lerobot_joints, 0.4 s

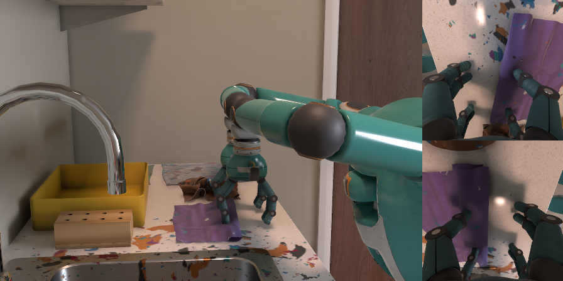R joints 118 53 -73 111 102 -91 -96, 437 -56 28, -1 1 -100, -100 -1 1, 75, tips 0 -47 146, 12 45 147, -12 45 147. L joints 123 53 -79 110 -76 87 83, 439 54 26, 0 0 -100, 100 0 0, 74, tips 0 46 146, 12 -45 147, -12 -45 147. Torso joints 393. Base. Camera 637 1159 412, -11 -98 -18, -99 11 -1
{"right_j1.pos": 117.9, "right_j2.pos": 52.8, "right_j3.pos": -72.6, "right_j4.pos": 110.5, "right_j5.pos": 101.8, "right_j6.pos": -91.2, "right_j7.pos": -96.0, "right_grip.pos": 59, "right_thumb_x.pos": 0.0, "right_thumb_y.pos": -47.0, "right_thumb_z.pos": 145.7, "right_index_x.pos": 11.5, "right_index_y.pos": 45.1, "right_index_z.pos": 146.7, "right_middle_x.pos": -11.5, "right_middle_y.pos": 45.2, "right_middle_z.pos": 146.7, "left_j1.pos": 122.8, "left_j2.pos": 53.1, "left_j3.pos": -79.0, "left_j4.pos": 110.1, "left_j5.pos": -76.2, "left_j6.pos": 87.0, "left_j7.pos": 83.4, "left_grip.pos": 59, "left_thumb_x.pos": 0.0, "left_thumb_y.pos": 46.4, "left_thumb_z.pos": 145.9, "left_index_x.pos": 11.5, "left_index_y.pos": -45.1, "left_index_z.pos": 146.7, "left_middle_x.pos": -11.5, "left_middle_y.pos": -45.0, "left_middle_z.pos": 146.8, "t1.pos": 393.2, "forward.pos": 0.0, "left.pos": 0.0, "turn_left.pos": 0.0}

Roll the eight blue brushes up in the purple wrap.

{"right_j1.pos": 119.2, "right_j2.pos": 53.4, "right_j3.pos": -71.4, "right_j4.pos": 109.2, "right_j5.pos": 103.6, "right_j6.pos": -93.0, "right_j7.pos": -97.3, "right_grip.pos": 58, "right_thumb_x.pos": 0.0, "right_thumb_y.pos": -45.1, "right_thumb_z.pos": 145.1, "right_index_x.pos": 11.5, "right_index_y.pos": 45.4, "right_index_z.pos": 146.7, "right_middle_x.pos": -11.5, "right_middle_y.pos": 45.8, "right_middle_z.pos": 146.7, "left_j1.pos": 123.9, "left_j2.pos": 54.1, "left_j3.pos": -77.7, "left_j4.pos": 109.1, "left_j5.pos": -74.4, "left_j6.pos": 88.4, "left_j7.pos": 82.0, "left_grip.pos": 57, "left_thumb_x.pos": 0.0, "left_thumb_y.pos": 44.2, "left_thumb_z.pos": 145.9, "left_index_x.pos": 11.5, "left_index_y.pos": -43.1, "left_index_z.pos": 146.7, "left_middle_x.pos": -11.5, "left_middle_y.pos": -43.0, "left_middle_z.pos": 146.8, "t1.pos": 393.2, "forward.pos": -0.1, "left.pos": 0.2, "turn_left.pos": 0.0}
